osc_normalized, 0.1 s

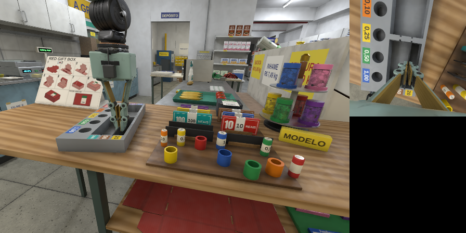R 663 -192 48, 0 0 -100, 22 -98 0, 3. Camera 189 -479 275, 92 17 -34, 20 -98 4

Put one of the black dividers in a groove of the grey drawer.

[0.000, 0.000, 0.000, 0.000, 0.000, 0.000, 0.85]
